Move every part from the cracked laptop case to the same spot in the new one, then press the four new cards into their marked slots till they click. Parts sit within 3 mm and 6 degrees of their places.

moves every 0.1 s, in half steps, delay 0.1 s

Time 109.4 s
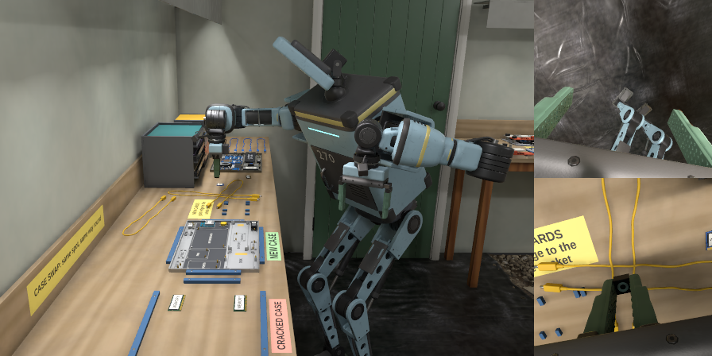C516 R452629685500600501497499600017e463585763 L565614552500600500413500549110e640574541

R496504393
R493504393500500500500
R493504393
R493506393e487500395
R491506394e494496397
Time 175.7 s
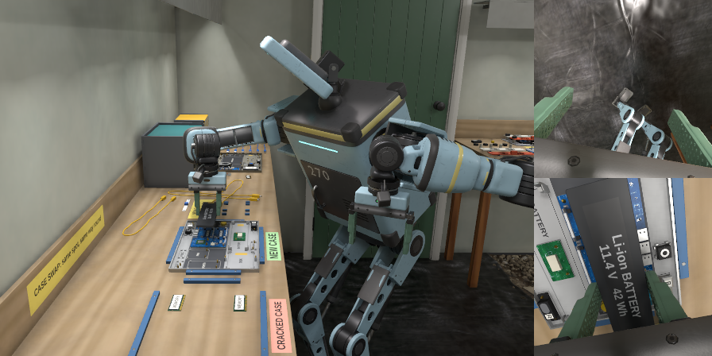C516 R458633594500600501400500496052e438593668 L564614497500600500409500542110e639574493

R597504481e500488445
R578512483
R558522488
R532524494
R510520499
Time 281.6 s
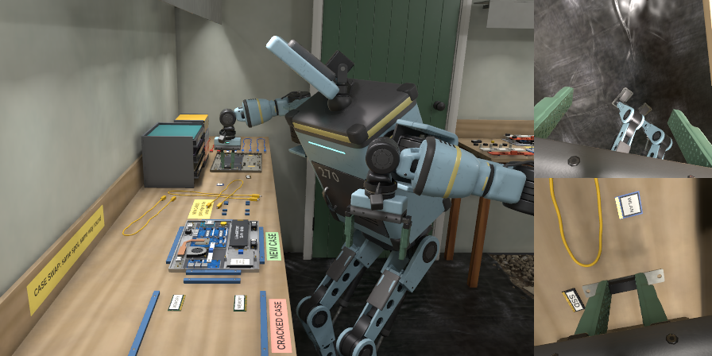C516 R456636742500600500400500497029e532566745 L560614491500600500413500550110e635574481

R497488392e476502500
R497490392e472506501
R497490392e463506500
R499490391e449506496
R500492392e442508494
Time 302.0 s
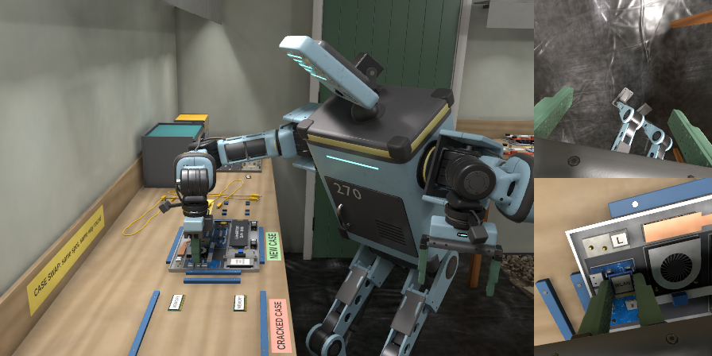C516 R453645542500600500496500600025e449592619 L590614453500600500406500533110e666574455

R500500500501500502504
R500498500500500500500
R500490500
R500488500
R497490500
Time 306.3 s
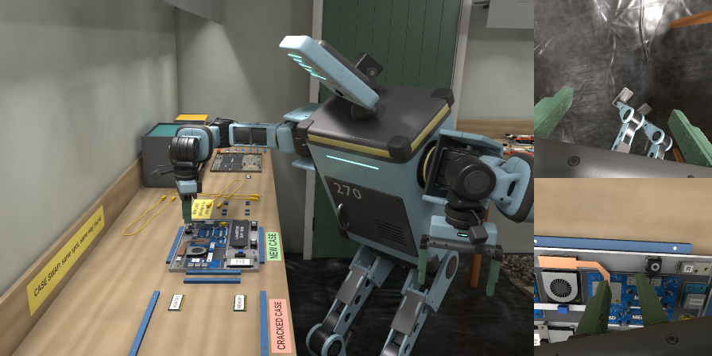C516 R440633583500600500467500594029e459581658 L590614453500600500406500533110e666574455

R483494604500478500500
R487494605500478500500
R489494607500478500500
R492496604500478500500e565480558
R496498606503476500500e568482552
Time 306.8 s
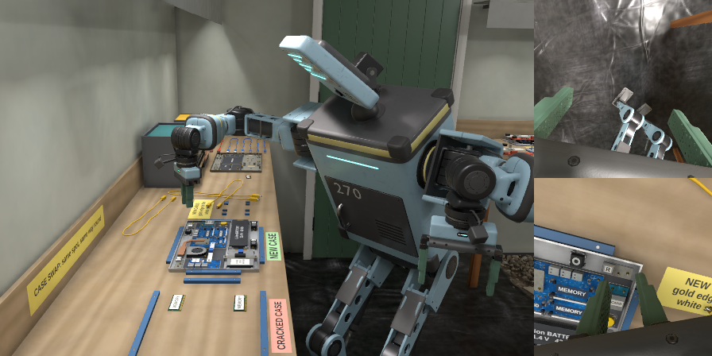C516 R436631612500600500448500585029e476573678 L590614453500600500406500533110e666574455

R497496605501476502500
R503496605502478499500
R504496607502478499500
R507500607501476502500
R513500605500476500500e569492528
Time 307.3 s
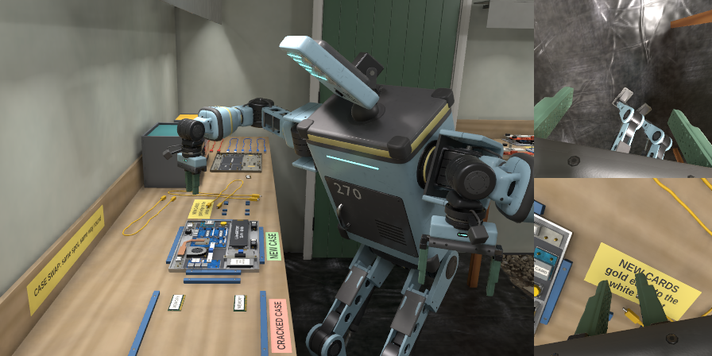C516 R436630641500600500431500572029e495567690 L590614453500600500406500533110e666574455

R516500605500476500500
R516500605502476499500
R520502604503476500500
R524502603501476502500
R528502600500478500500e550500510
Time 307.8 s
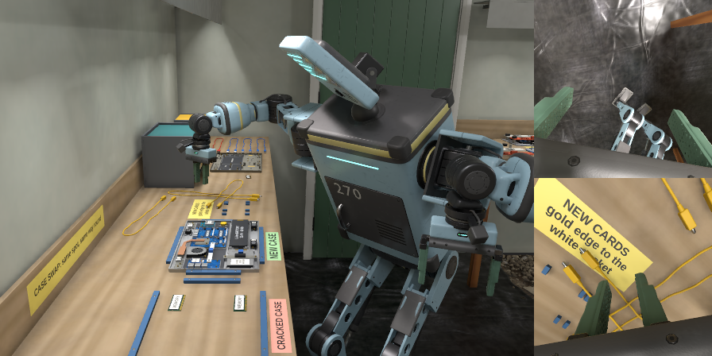C516 R440630670500600500416500555029e512564696 L590614453500600500406500533110e666574455

R530502603502478499500e546504508
R533504601502476499500e545506506
R538506599502476499500e544506505
R539506598501476502500
R541504597501478502500
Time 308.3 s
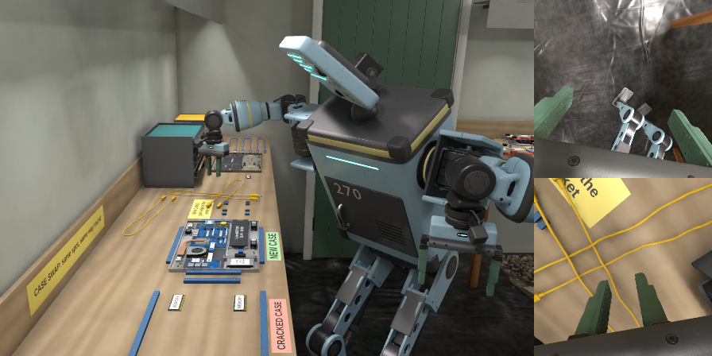C516 R449631698500600500406500535029e525565698 L590614453500600500406500533110e666574455

R544506594502478499500
R546506594502478499500
R549508595500478500500
R551508593500478500500
R552508589502478499500
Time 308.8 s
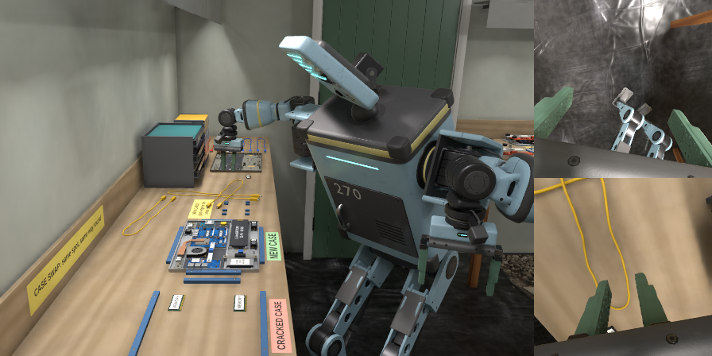C516 R461633724500600500401500515029e533567699 L590614453500600500406500533110e666574455

R555508590502478499500
R556508587502480499500
R555510580503480500500
R543518563501484502500
R530526545500490500500
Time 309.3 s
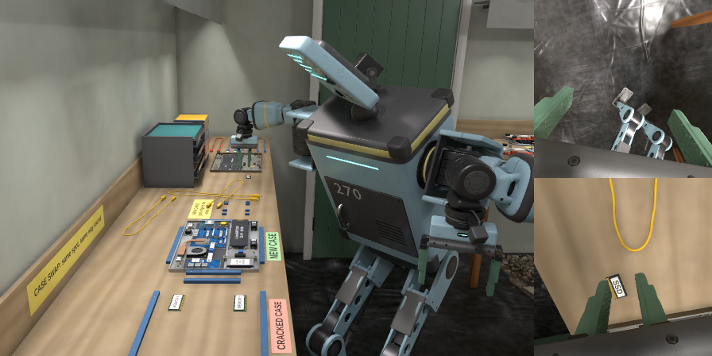C516 R475636748500600500400500495029e534571699 L590614453500600500406500533110e666574455

R515526524502494499500
R504520507
R500512500
hold
hold
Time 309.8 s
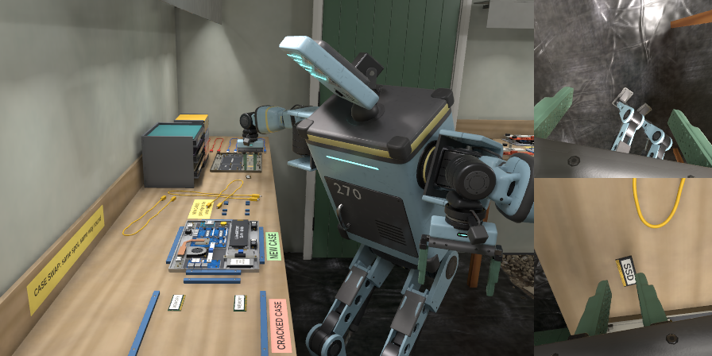C516 R480641754500600500401500490029e533575699 L590614453500600500406500533110e666574455

hold
R497512503500498500500
R494524502500496500500
R493528501500496500500
R496524501500496500500
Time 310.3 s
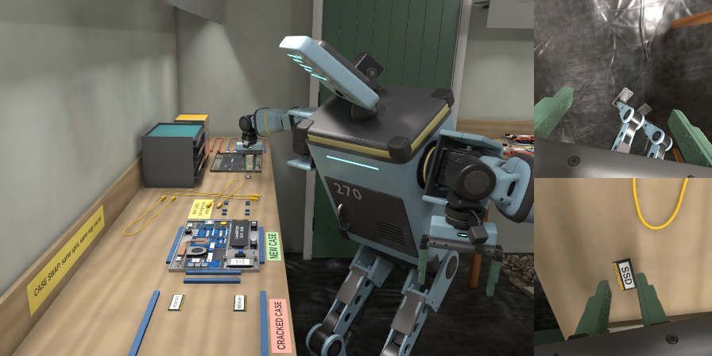C516 R479645754500600500401500488029e532577699 L590614453500600500406500533110e666574455

R497520500
R497518500
R498514501
R500512500
hold
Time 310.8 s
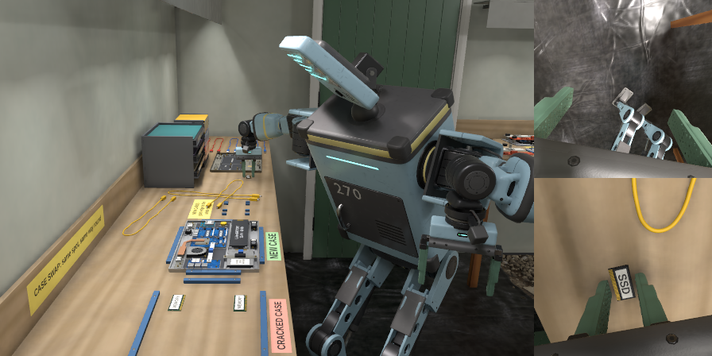C516 R478650755500600500401500487029e530580699 L590614453500600500406500533110e666574455

hold
R502504499500500500489
hold
R497504500
hold
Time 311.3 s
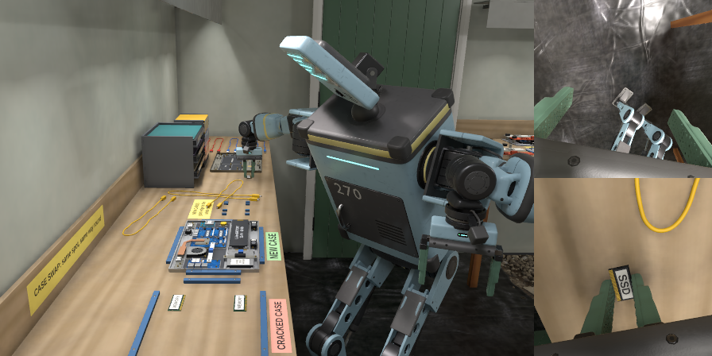C516 R479650755500600500401500487021e530580699 L590614453500600500406500533110e666574455

hold
hold
R497494500
R497480500
R500460500
R496448493
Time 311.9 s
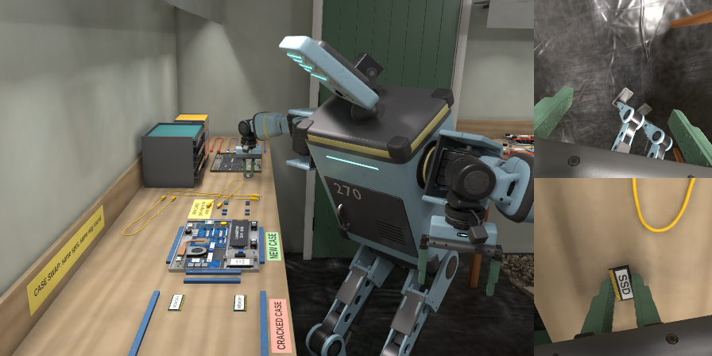C516 R478648755500600500401500487021e531579699 L590614453500600500406500533110e666574455

R483452467
R469462439499502498500
R458474420
R453484411498502501500
R455488407
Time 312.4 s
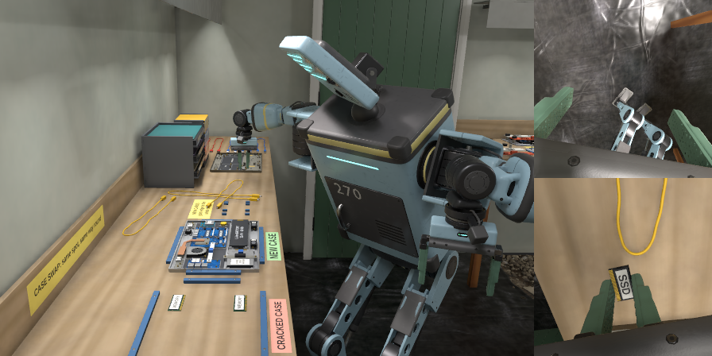C516 R472637743500600500401501487021e535571699 L590614453500600500406500533110e666574455

R456488406
R458488404
R459490403498502501500e494492500
R465492404e487496500
R467492402500502500500e482494500
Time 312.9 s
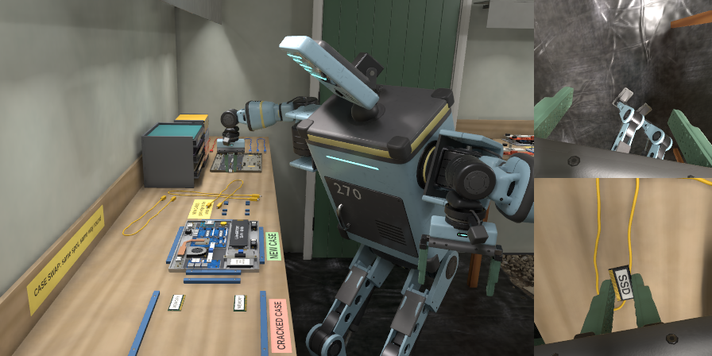C516 R461633717500600500401500489021e535567699 L590614453500600500406500533110e666574455

R470492400499502498500e479492500
R472492400e476492500
R477494399498502501500e470496499
R480494399e467498499
R482494399e461498497
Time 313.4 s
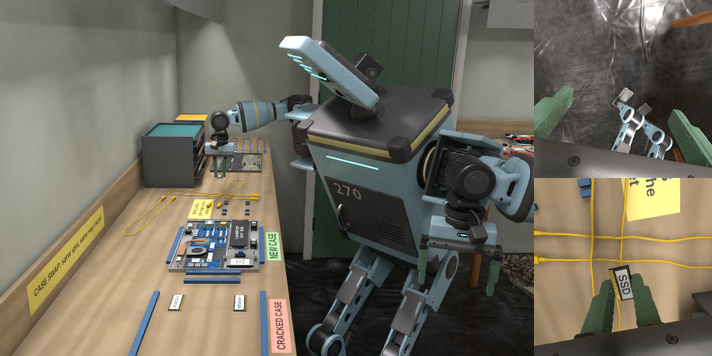C516 R453631689500600501400500491021e529565699 L590614453500600500406500533110e666574455

R487498398499502498500e458498497
R490498396e454500495
R491498397e449502493
R495498396498502501500e448506492
R498500396e443508488
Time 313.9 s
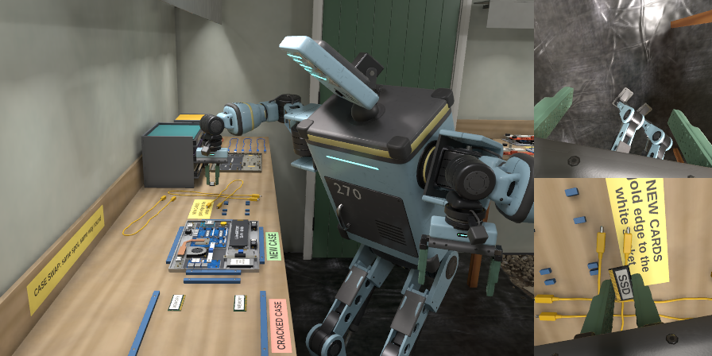C516 R450630661500600501400500492021e517565697 L590614453500600500406500533110e666574455

R504502397500502500500e437508485
R507502397e431512480
R510502397499502498500
R511504396
R517506396
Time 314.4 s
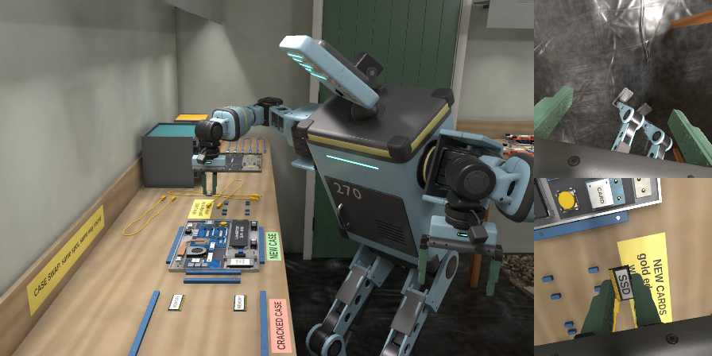C516 R451630633500600501400500494021e499567692 L590614453500600500406500533110e666574455

R519506399500502500500
R521506398
R524506398498502501500
R528508400497502500500
R531508400499502498500
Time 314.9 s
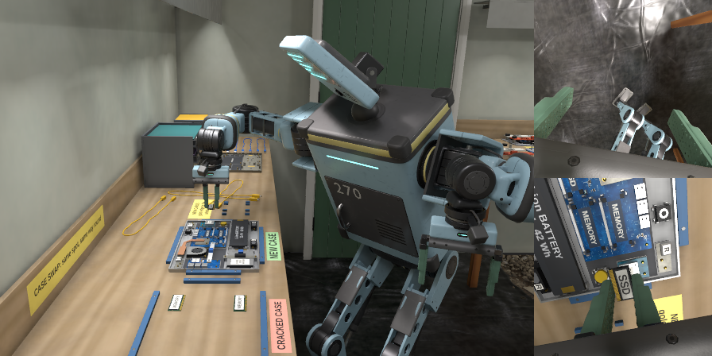C516 R457632605499600501400499495021e477573679 L590614453500600500406500533110e666574455

R533508403
R531510410500502500500
R524518427e453520427
R517526449
R509524474
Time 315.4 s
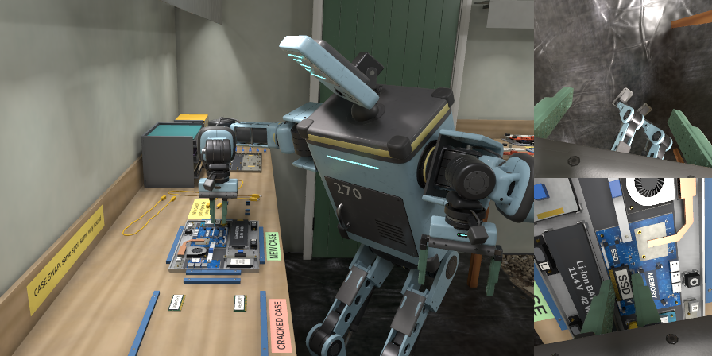C516 R465635580500600501400500496021e459581657 L590614453500600500406500533110e666574455

R503522492
hold
hold
hold
hold
R501510502
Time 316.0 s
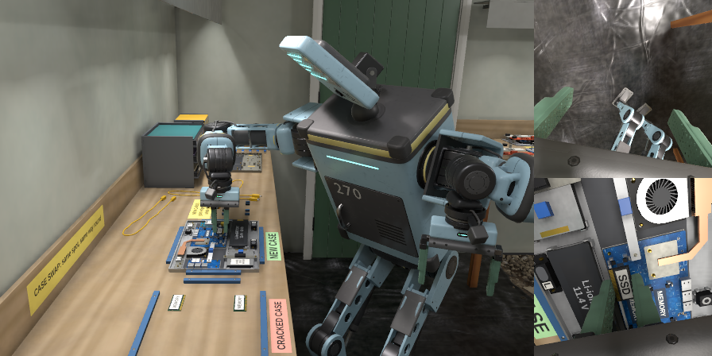C516 R466639577500600501400500497021e457583653 L590614453500600500406500533110e666574455

R501520502
R501522502
R500520500
R500516500
R500514500
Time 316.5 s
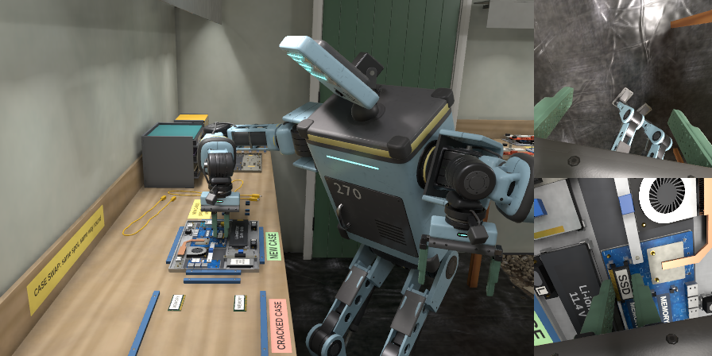C516 R466644577500600501400500497021e457585653 L590614453500600500406500533110e666574455

R500512500
R500510500
R500506500
hold
hold
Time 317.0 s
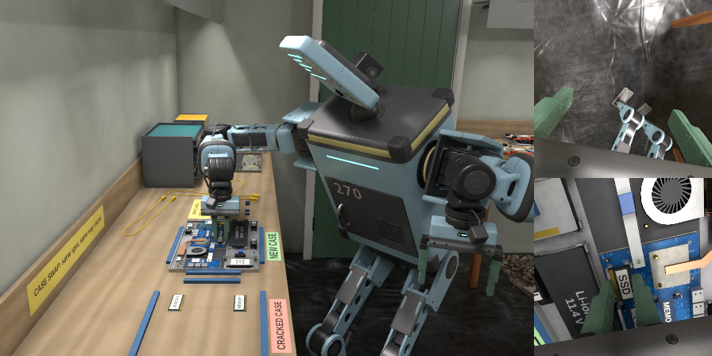C516 R466646577500600501400500497021e457585653 L590614453500600500406500533110e666574455

R500504500502500499510
R500504500500500500504
R500498500500500500500
R500488500
R497482500
R497484500
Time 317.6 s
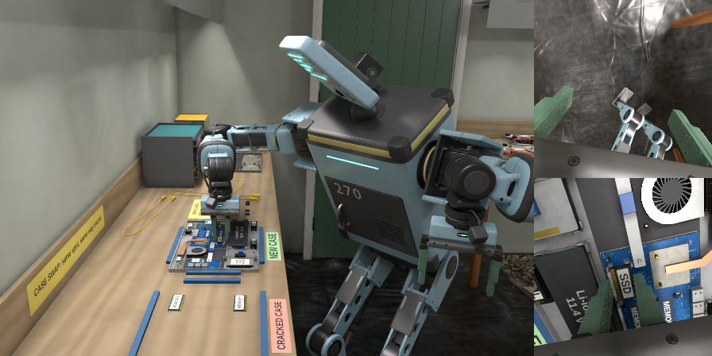C516 R466646577500600501400500496025e457585653 L590614453500600500406500533110e666574455

R497490500
hold
hold
R500500500499502498475
hold
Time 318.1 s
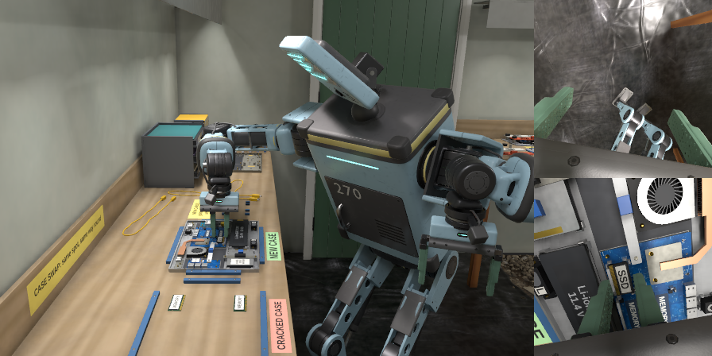C516 R466643577500600501400500496025e457585653 L590614453500600500406500533110e666574455

R500500500500500500500
hold
R502502499
R500508500
R500512500
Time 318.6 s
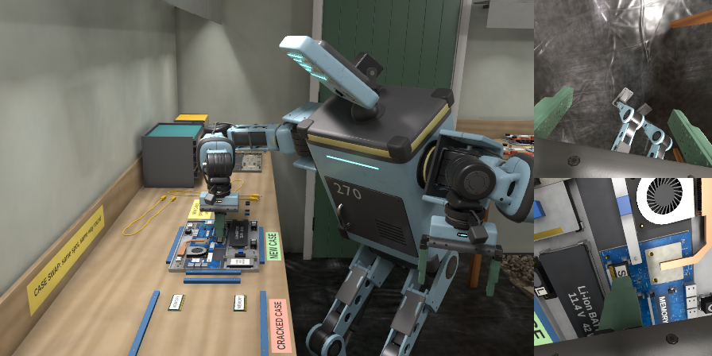C516 R466643577500600501400500497000e457585653 L590614453500600500406500533110e666574455

R500514500
R500512500
hold
R500506500
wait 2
R500510500
R500516500
R500522500500500500500
